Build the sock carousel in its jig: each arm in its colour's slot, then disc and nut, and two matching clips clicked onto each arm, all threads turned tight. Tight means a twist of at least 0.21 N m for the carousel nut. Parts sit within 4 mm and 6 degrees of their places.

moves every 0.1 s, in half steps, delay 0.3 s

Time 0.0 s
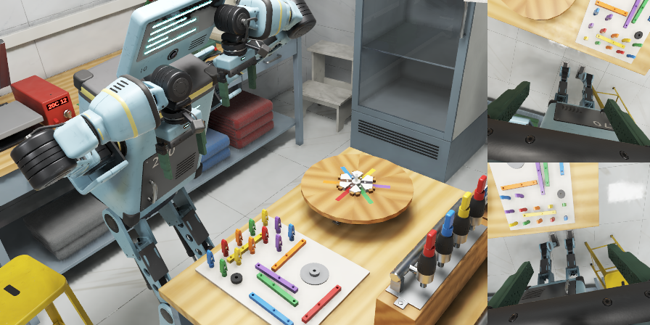C534 R451666505501600500438501421110e390626459 L485656570501600500439500421110e529623628

hold
B500501500
B501503500
B501506500
B502510500
B503513500
B503516500
B503519500
B504522500
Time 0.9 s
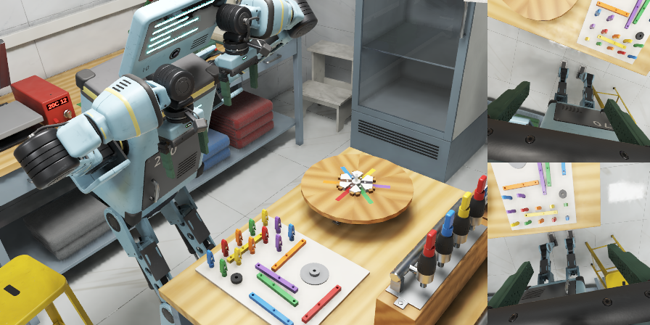C534 R453666507501600500438501421110e393626462 L487656572501600500439500421110e532623631

B505525500
B506527499
B506529499
B506531500
B506533500
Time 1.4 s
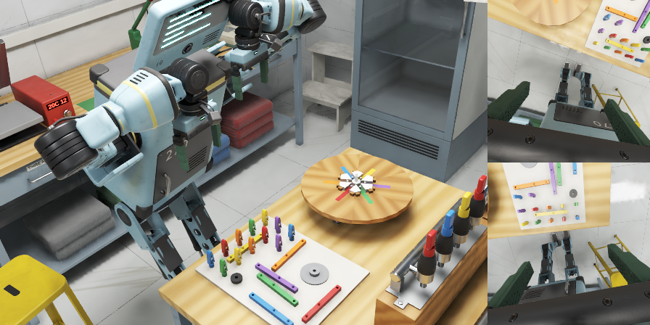C534 R462666515501600500438501421110e403626470 L496656580501600500439500421110e542623639

B507535500
B507536500
B507537500
B507538499
B508538499
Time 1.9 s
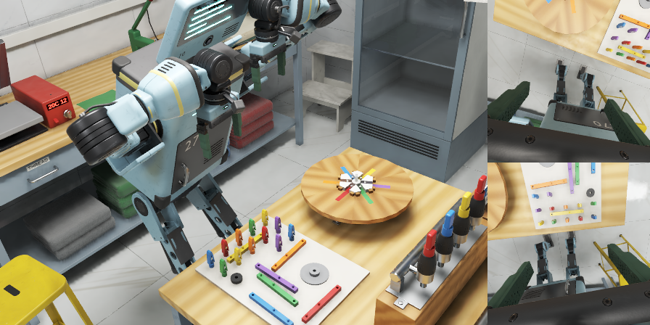C534 R476666527501600500438501422110e417626483 L510656592501600500438500421110e556623652

B508539500
B508539500
B507538500
B507538500
B507537500
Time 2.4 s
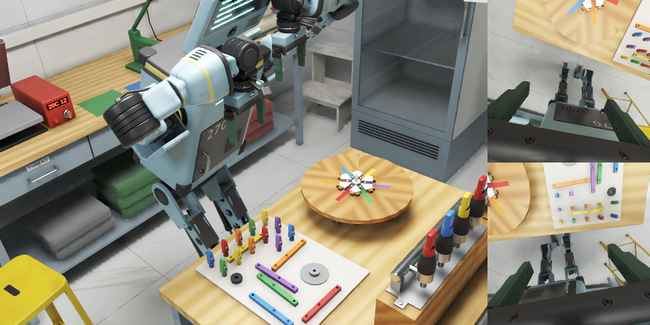C534 R492666541501600500438501422110e433626497 L527656606501600500438500421110e572623666

B507536499
B507535499
B507533500
B506531500
B506529500
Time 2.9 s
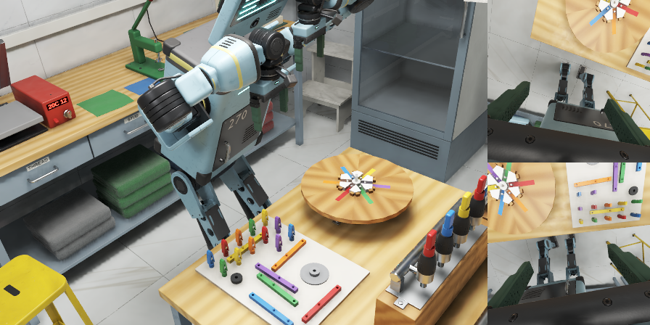C534 R508666555501600500438501422110e449626510 L542656620500600500438500421110e588623679

B505528500
B505525500
B504522500
B504519500
B503517500
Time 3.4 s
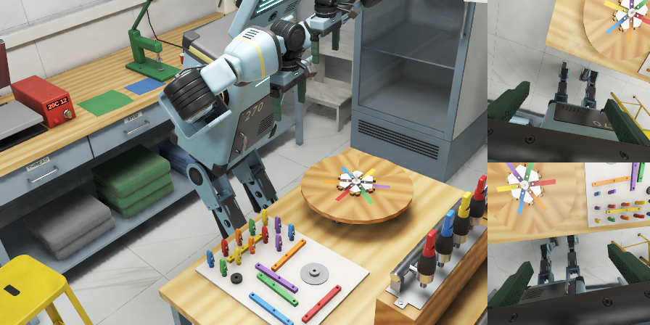C534 R520666566501600500438501422110e461626521 L555656631500600500438500421110e600623690

B503514499
B502510499
B501507500
hold
hold
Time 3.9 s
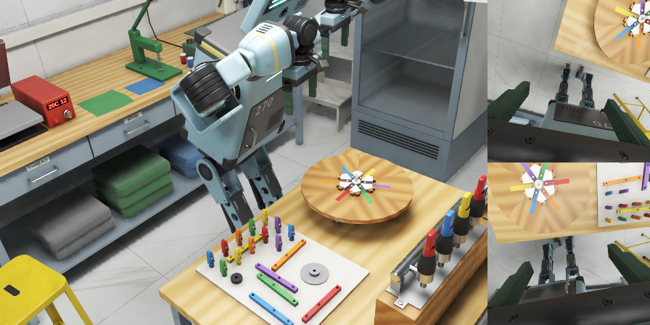C534 R528666572501600500438501422110e467626527 L562656637500600500438500421110e607623695

hold
hold
hold
hold
E497501
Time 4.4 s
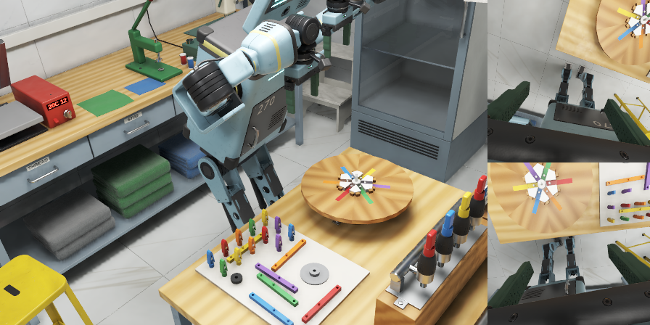C534 R528666573501600500438501422110e468626527 L563656637501600500438500421110e607623696

E490503
E485505
hold
hold
hold
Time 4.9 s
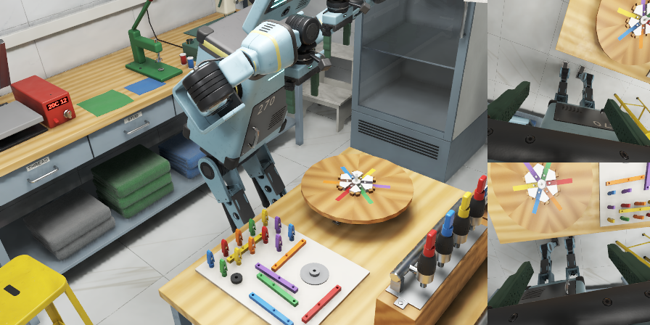C534 R528666573501600500438501422110e468626527 L563656638501600500438500421110e607623696

hold
hold
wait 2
R498512489500502500500 L505500506
R492528473500508500460 L511500512
R485552449500526500460 L513500515
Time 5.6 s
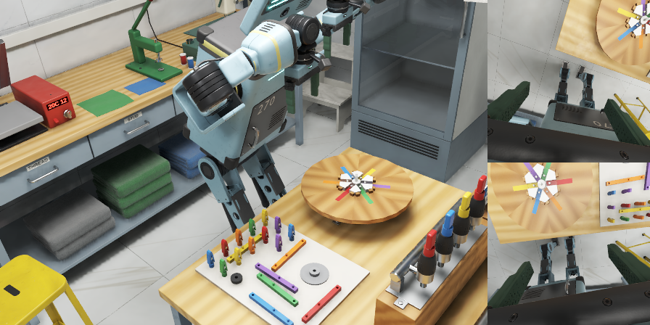C534 R528666573501600500438501422110e468626527 L563656638501600500438500421110e607623696

R481572429500546500460 L513500518
R477586416500564500460e439554476 L521500527
R476590412500574500460e433552481 L531500539
R477590413500578500460e440554486 L537500545
R477590413498580501469e448554490 L537500545
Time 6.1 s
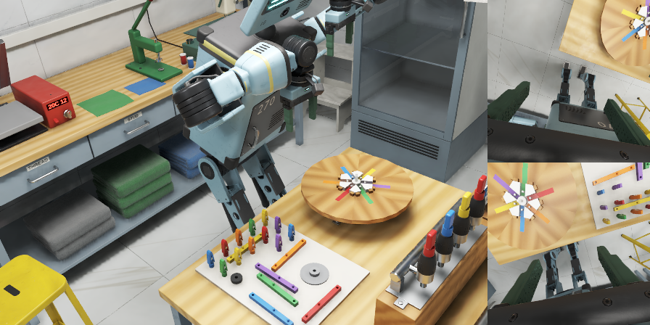C534 R524682557501600500416501446069e457637522 L567656642501600500438500421110e609626702

R477592411498580501500e451552493 L535500543
R476592409500580500500e455548497 L534498542
R475592410498580501500 L537500542
R476592412498578501500 L536500541
R481588418497566500500 L526498533
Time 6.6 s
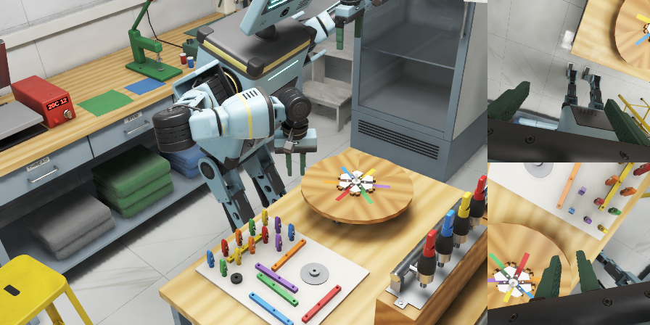C534 R518707533500600501402500520024e442652519 L577656655500600500438500421110e611633716

R482582428499548498500 L516500521
R489564451499526498500 L512500514
R495542476 L511500512
R499520493 L508500509
R500506500500500500500 L504500505
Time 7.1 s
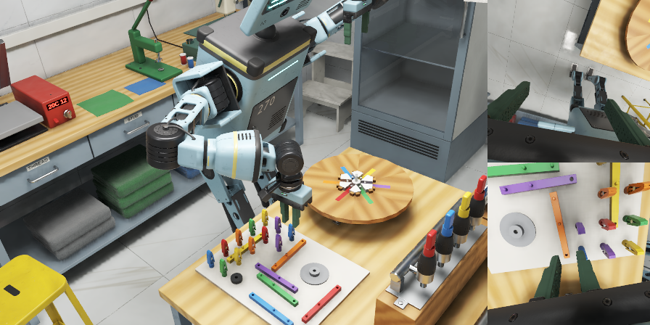C534 R512730513500600500426500567024e437661519 L583656663500600500438500421110e610638724

hold
hold
hold
hold
R502508496
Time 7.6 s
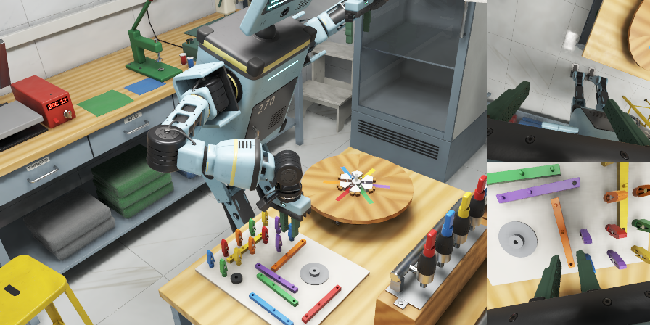C534 R512733512500600500426500567024e437662519 L584656664500600500438500421110e610638725

R503522492e509496498
R502546493
R502562493
R500564497
R500554500
R498536501
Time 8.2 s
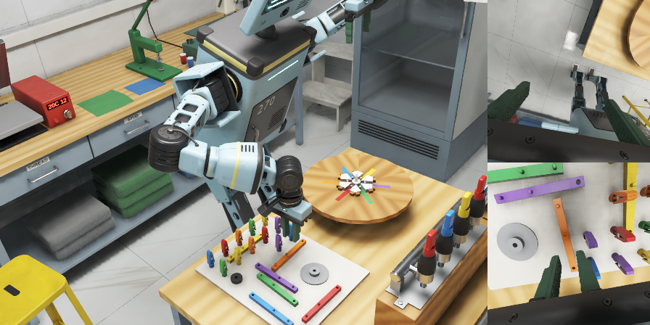C534 R513740510500600500426500567024e440663518 L584656664500600500438500421110e610638725

R500520500
R500508500
hold
R500500500
R500500500500500500476
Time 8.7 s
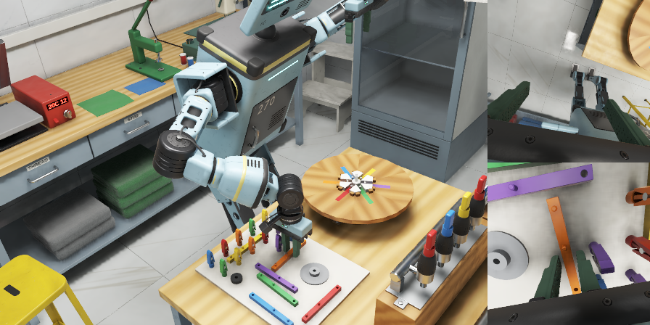C534 R513751510500600500426500567024e442666517 L584656664500600500438500421110e610638725

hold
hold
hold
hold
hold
